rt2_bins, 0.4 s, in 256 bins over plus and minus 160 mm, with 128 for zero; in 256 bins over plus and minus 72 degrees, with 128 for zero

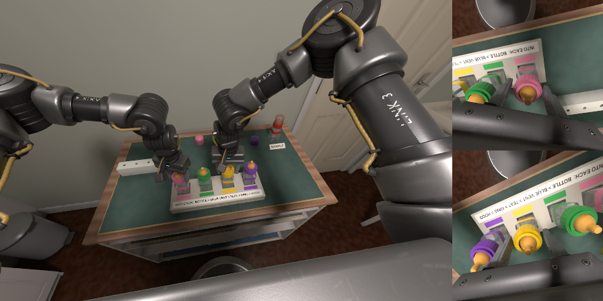R 463 -65 146, 0 0 -100, 14 99 0, 61. L 459 125 145, 0 0 -100, 40 92 0, 61. Base. Camera 128 -11 643, 66 -9 -75, -14 -99 0

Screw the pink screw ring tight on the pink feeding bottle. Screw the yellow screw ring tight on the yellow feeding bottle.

0 128 128 128 128 128 128 151 128 128 128 128 128 128 152 128 128 128
